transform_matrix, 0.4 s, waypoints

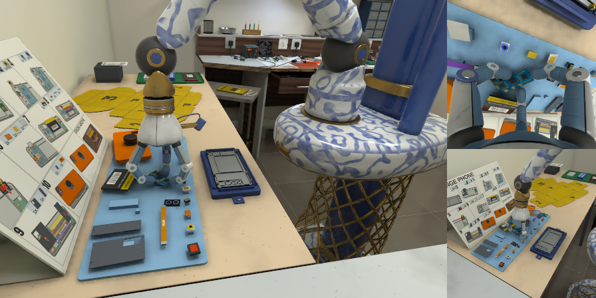R 540 65 14, 3 15 -99, 34 93 16, 38, tips 0 -27 132, 23 13 132, -23 13 132. Base. Camera 616 563 360, -35 -81 -47, -93 37 5
matrix: -0.939 0.342 0.034 0.540 0.343 0.926 0.155 0.065 0.021 0.157 -0.987 0.014; gripper: 0.038; thumb: 0.000 -0.027 0.132; index: 0.023 0.013 0.132; middle: -0.023 0.013 0.132
base: 0.000 0.000 0.000

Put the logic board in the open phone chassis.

matrix: -0.936 0.351 0.036 0.540 0.352 0.923 0.154 0.065 0.021 0.157 -0.987 0.014; gripper: 0.028; thumb: 0.000 -0.022 0.132; index: 0.019 0.011 0.132; middle: -0.019 0.011 0.132
